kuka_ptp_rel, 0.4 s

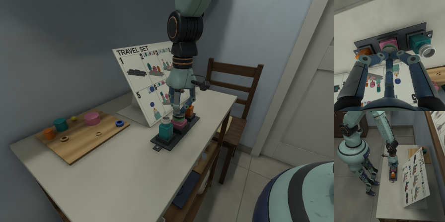R joints 15 34 118 3 23 -75, 411 -112 882, 0 0 -100, 54 84 0, 7, tips 0 -11 146, 10 6 146, -10 6 146. Torso joints 317. Base. Camera 115 239 1144, 62 -60 -50, -70 -72 1

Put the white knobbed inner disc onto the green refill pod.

PTP_REL {A1 -0.03, A2 1.42, A3 -0.21, A4 0.13, A5 -1.21, A6 -0.11}
GRIP(0.0)
